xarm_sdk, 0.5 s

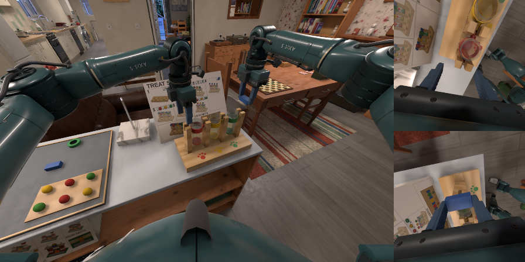R 611 -206 1081, 0 0 -100, -91 -41 0, 50. L 514 44 1064, 0 -3 -100, -87 -50 1, 65. Base. Camera 113 0 1350, 74 0 -67, 0 -100 0
right.set_servo_cartesian([611.5, -206.1, 1081.4, 179.7, 0.0, -65.9])
right.set_gripper_position(389)
left.set_servo_cartesian([513.5, 44.4, 1063.5, 179.4, -1.7, -60.3])
left.set_gripper_position(505)
base.move(0.0, 0.0, 0.0)

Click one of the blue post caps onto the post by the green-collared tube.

right.set_servo_cartesian([616.1, -184.2, 1081.9, 180.2, -0.2, -65.4])
right.set_gripper_position(312)
left.set_servo_cartesian([491.7, 184.2, 1033.4, 179.2, -1.6, -40.5])
base.move(0.0, -0.1, 0.0)
